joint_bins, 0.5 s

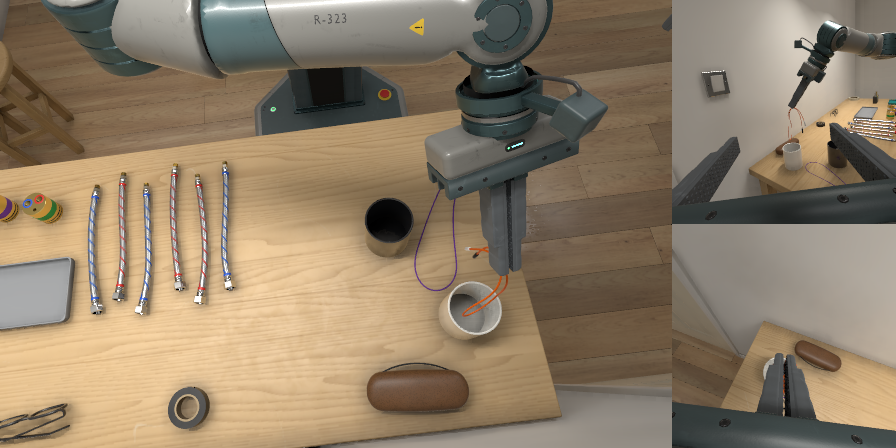R joints 94 -2 -85 76 59 -80 -114, 748 171 280, 57 14 -81, 23 -97 0, 3. L joints 5 45 38 102 -64 79 -47, 536 481 316, 63 -77 -7, -77 -64 2, 128. Torso joints 711. Camera 853 -1 751, -34 -2 -94, 11 99 -6

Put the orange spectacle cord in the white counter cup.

115 122 121 108 119 144 120 13 128 128 128 128 128 128 128 255 128
